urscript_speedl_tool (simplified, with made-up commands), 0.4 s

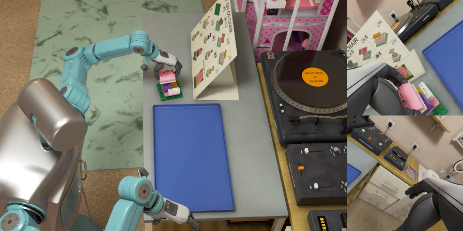R 27 1251 599, 0 100 0, 98 0 -18, 96, tips 15 -12 123, 21 106 124, 4 106 125. L -2 1384 1319, -1 100 3, -97 0 -25, 58, tips 15 -10 124, 21 -83 125, 4 -83 125. Base. Camera 1500, 1 78 63, 100 -2 0

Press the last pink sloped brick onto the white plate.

right: speedl(in_tool([0.000, 0.000, 0.000, 0.00, 0.00, 0.00]), a=5)
right: rq_move(0)
right: set_thumb([0.000, 0.000, 0.000])
right: set_index([0.000, 0.000, 0.000])
right: set_middle([0.000, 0.000, 0.000])
left: speedl(in_tool([0.002, 0.003, 0.004, 0.00, 0.00, 0.00]), a=5)
left: rq_move(140)
left: set_thumb([0.000, -0.006, -0.002])
left: set_index([0.001, 0.003, -0.001])
left: set_middle([0.000, 0.000, 0.000])
set_base([0.000, 0.000, 0.000])
